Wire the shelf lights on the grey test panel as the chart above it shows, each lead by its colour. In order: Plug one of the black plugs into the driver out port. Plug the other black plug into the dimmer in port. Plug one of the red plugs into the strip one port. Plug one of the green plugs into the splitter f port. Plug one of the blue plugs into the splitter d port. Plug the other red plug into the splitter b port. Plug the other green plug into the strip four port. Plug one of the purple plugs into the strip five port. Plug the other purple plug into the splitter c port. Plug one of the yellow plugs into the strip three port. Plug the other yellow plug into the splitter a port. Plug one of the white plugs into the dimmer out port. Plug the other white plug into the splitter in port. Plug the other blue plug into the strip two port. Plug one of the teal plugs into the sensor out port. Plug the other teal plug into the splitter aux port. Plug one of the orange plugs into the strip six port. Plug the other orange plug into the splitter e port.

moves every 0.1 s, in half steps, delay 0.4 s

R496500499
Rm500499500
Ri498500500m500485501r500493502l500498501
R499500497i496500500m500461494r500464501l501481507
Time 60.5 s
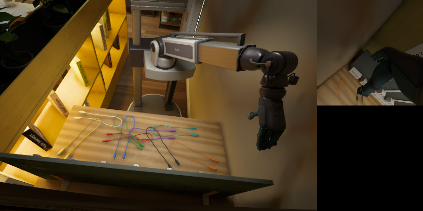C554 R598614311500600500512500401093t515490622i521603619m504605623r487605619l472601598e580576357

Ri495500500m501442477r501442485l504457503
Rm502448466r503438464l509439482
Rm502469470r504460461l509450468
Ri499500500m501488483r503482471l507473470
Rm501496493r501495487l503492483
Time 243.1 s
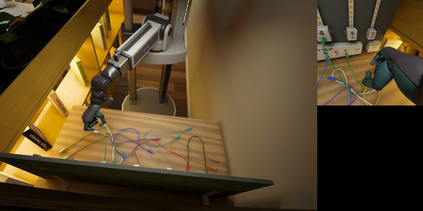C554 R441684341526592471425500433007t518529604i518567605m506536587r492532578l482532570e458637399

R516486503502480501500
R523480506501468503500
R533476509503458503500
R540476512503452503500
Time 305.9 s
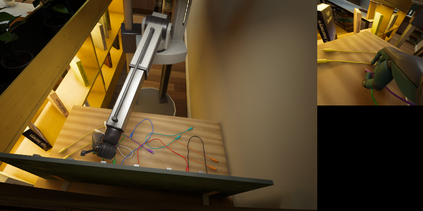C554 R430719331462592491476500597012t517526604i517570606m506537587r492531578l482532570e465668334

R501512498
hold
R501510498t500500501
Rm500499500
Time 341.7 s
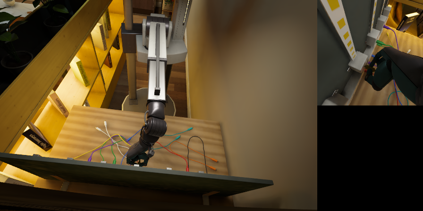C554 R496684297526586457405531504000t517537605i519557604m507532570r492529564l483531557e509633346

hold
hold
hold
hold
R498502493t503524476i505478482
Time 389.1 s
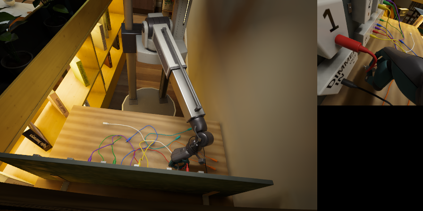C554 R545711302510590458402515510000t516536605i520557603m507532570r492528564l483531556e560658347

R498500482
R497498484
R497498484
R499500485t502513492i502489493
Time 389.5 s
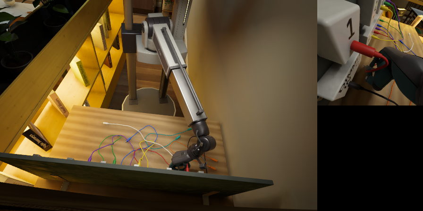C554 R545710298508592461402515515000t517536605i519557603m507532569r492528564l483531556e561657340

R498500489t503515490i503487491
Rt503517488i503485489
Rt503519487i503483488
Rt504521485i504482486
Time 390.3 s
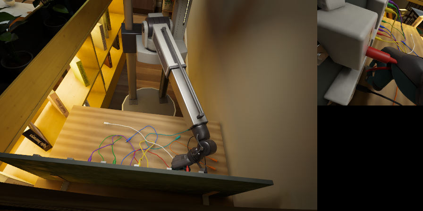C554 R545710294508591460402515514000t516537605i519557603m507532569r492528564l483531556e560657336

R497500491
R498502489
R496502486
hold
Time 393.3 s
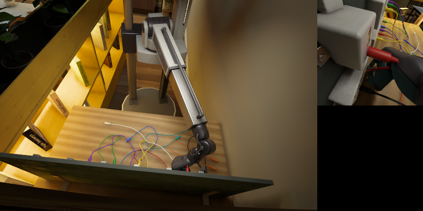C554 R545710292507588453402515514000t515537605i519557604m507532570r492528564l483531556e561659338

Rt501495499i500501500m500501503r500501503l500501502
R500500500m499501502r500501503l500501502
R500496506t500500499i500498500l500501502
R496490518500502500500i500499500
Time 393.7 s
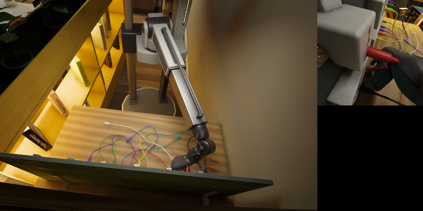C554 R545711292507588454402515514006t517529605i518567605m507535582r492530574l482531567e561659337

R488478536500504500500t500502500
R478468554502506501500t499503500
R462460568502512501500
R448454573502516501500t499502500
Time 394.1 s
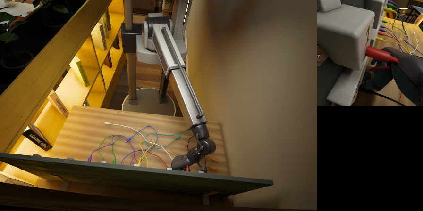C554 R545710292507588454402515514012t518524604i518568605m506536586r492531578l481532570e561659338

R437452574504518501500
R431454574504522501500
R428456571504524501500
R424456567503524503500
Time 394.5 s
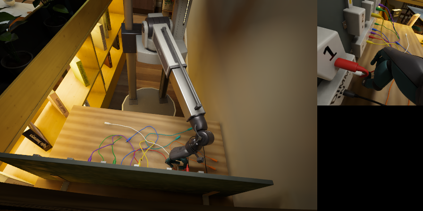C554 R540704304504589454403515520009t518527604i518567605m506536587r492531578l481533571e557653348

R421456564503526503500
R420454562506528502500
R421456560506530502500
R418458557505532504500
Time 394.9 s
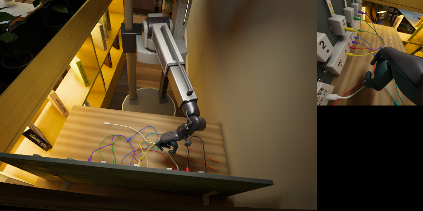C554 R525694320497589455407514534009t517528604i518567605m506536587r492531578l481533571e547644360

R414464553506534502500
R414468549506538502500
R412474548506540502500
R413480546506540502500
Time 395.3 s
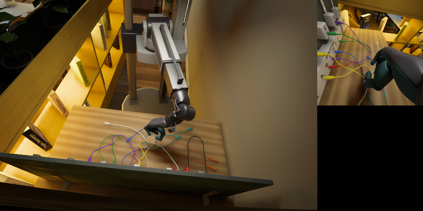C554 R508684335487590459416512553008t517528604i518567605m506536587r492531578l481533571e535635367

R413490545508540503500
R414504543508540501500
R417518540506540500500
R420530536506540500500
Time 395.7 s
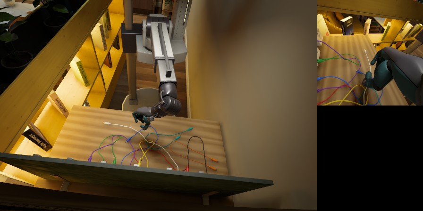C554 R489677347476592468433509574008t517528604i518567605m506536587r492531578l481533571e520630369

R428546533504538499500
R433558530504534499500
R440566528504532499500
R445574526504530499500
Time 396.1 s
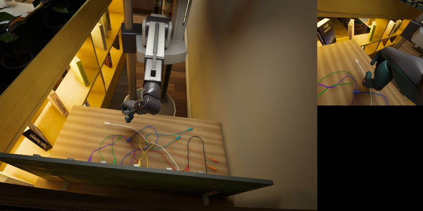C554 R471677357469593480458505591008t517528604i518567605m506536587r492532578l481533571e502630368

R451576521503526499500
R456572517503522499500
R466562514503516499500
R476552509503510499500
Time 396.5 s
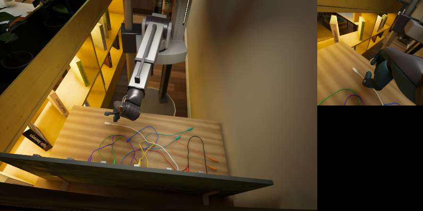C554 R456689365466594492484502599008t517528604i518567605m506536587r492531578l481533571e485641366

R484536503
R492520499
R496510499
hold
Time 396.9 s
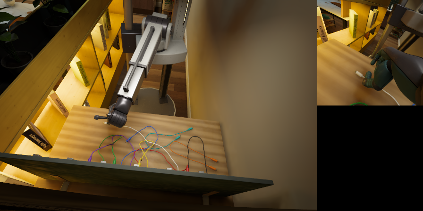C554 R446705370466594500501500600008t517528604i518567605m506536587r492531578l481533571e473654365

hold
hold
hold
hold
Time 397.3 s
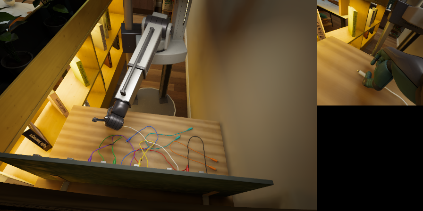C554 R444711370466594501503500600008t517528604i518567605m506536587r492531578l481533571e470659365

R503500499
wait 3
R498516499499496504500
R496534501499490508500
R492542499499490508500
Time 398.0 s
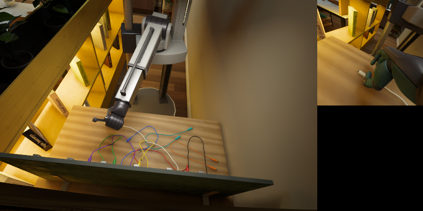C554 R444711370466594501503500600008t517528604i518567605m506536587r492531578l481533571e470659365

R487544500500494506500
R485540499
R488534498
R492524497500498500500
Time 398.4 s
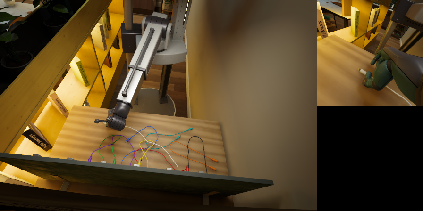C554 R443715370462593499498500600008t517528604i518567605m506536587r492531578l481533571e472663366

R498516499
R500508500
hold
Rt500501500
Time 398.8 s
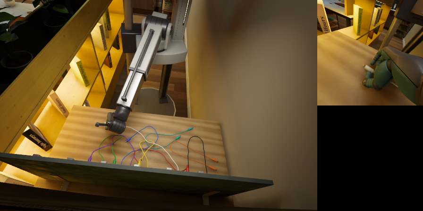C554 R440723370461592499496500600008t517528604i518567605m506536587r492531578l481533571e471671366

hold
Ri499499501
Rt500504500i500496500
Rt500505500
Ri501496500
Ri501496500
Ri500496500
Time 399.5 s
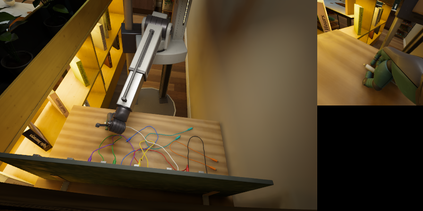C554 R440725371461592498495500600007t518529604i518566604m506536587r492531578l481533571e471672366

Rt499502501i500496500
Rt500503501i500498500
Rt500502500i501497499m500500499l501500500
Rt500507496i501492495m501499496r500499496l501499497
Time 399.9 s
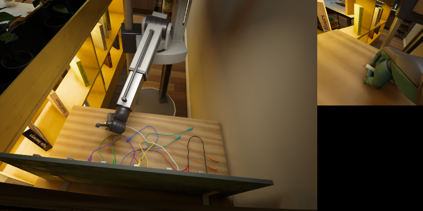C554 R440725370461592498495500600001t518533603i519562604m506536587r492531578l481533571e471673366

Rt501513493i503487491m501498496l502499496
Rt501514492i503486491m500498496r500499496
Rt501515492i503486491m500498496r500499496l502500496
R501492498m500498496r500499496l502499496
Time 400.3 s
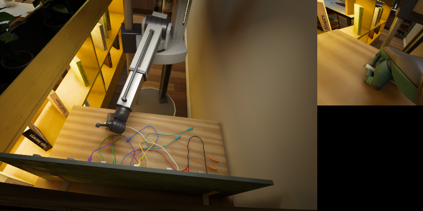C554 R440725370461592498495500600000t518534604i519560604m506536587r492532578l482533571e471672366

R501482498m500499496r500499496
R503462499t501513492i502488492m500499496r500499496l501499496
R504442499500498500500t501508495i501492495m500499496r500499496l500499496
R509426499499490502500t501506496i501493497m500499496r500499496
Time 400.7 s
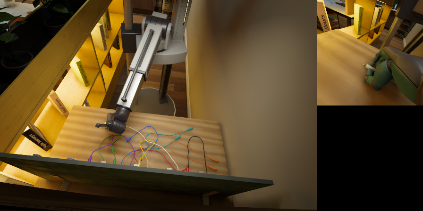C554 R440725370461592498496500600000t518536603i519557603m506534582r492530574l483531566e471673366

R518418498501484503500m500499496r500499496l500500498
R528418497501476504500t502508495i502491495m500499496r500499496l501501498
R535424495499470504500t502510494i502488493r500500496
R540430494499466504500t502511493i502487492m500500497l500501499
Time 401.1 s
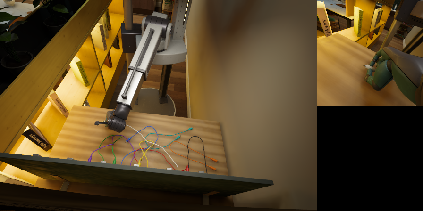C554 R440717370461592498495500600000t517537604i520558603m507533577r492529570l484530561e472665367

R540432494498464506500t502513491i503486490
R542434495498462506500t502514490i503485489m500501498r499501498
R546438494499462504500i503485490r499501498
R549442493499460504500l501500500
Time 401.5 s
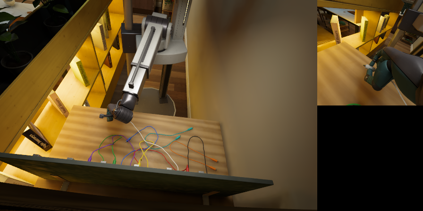C554 R446699370460591491478500597000t518537604i519558604m507531572r492528566l484530558e481651372

R553448488498460506500r500500498
R561456476496468505500
R570464462497476503500
R574470451499486502500
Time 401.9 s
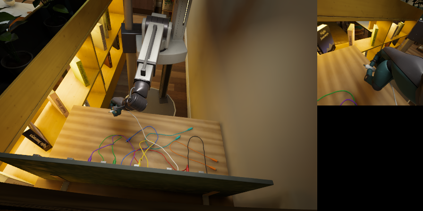C554 R456684368461590478451500587000t518537604i520558604m507532570r492529564l483531557e495639381

R575478445500492500500
R575486441
R573492440499496497500
R574504438497488495500
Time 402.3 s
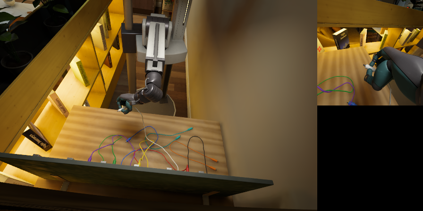C554 R470674363465588467431500573000t518537604i520558604m507532570r492529564l483531556e508631386

R571520440498480493500
R563540443498474489500
R554556446496466486500
R548564451497462484500
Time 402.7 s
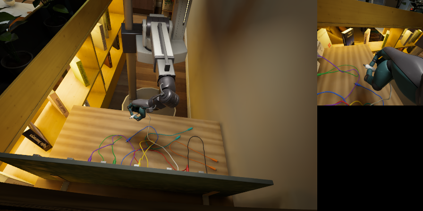C554 R486670351467588466428500569000t518537604i520558604m507532570r492529564l483531556e522628376

R548566451499462485500
R547566448499462485500
R546568446501464485500
R540568444501466485500
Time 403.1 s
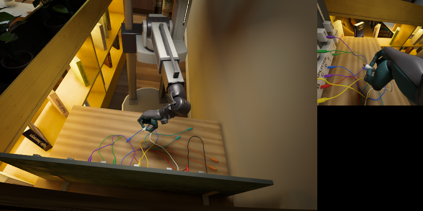C554 R501678338480589459416506555000t518537604i520558604m507532570r492529564l483531556e531632370

R535568440500468487500
R527566437501474490500
R521560437501480492500
R512546445500486494500t502515489i502486491
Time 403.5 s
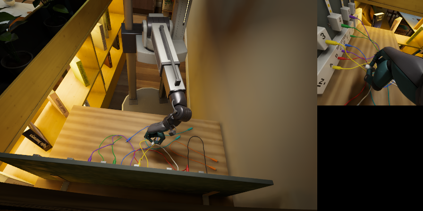C554 R513693326501590456406516530000t518537604i520558604m507532570r492529564l483531556e534642367

R503530453501492496500
R499518466501496498500
R499508478t502513491i502488493
R497502491t502508494i501492496
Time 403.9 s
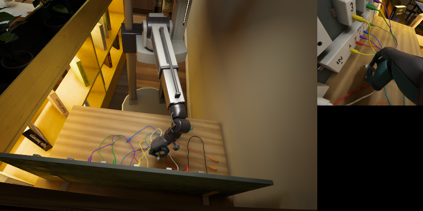C554 R521707313516590459403522511000t518537604i520558604m507532570r492529564l483531556e535653358

Rt502506495i501494497
Rt501506495
hold
hold
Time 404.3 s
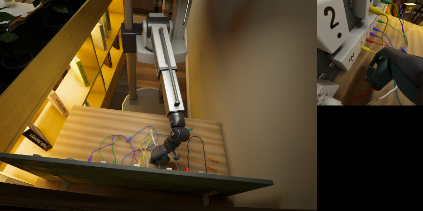C554 R522711305519590460403524507000t518537604i519558604m507532570r492529564l483531556e535656351

hold
hold
hold
hold
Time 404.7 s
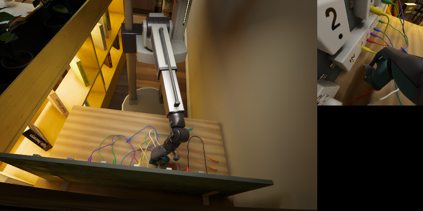C554 R521711305519590460403524507000t519537603i519559605m507532570r492529564l483531556e534656350

R498500493500496500500t501508495i502490494
R499498485498492499500
R501496479498490499500t501509494
R501496477500492500500i501490494
R499498478500496500500
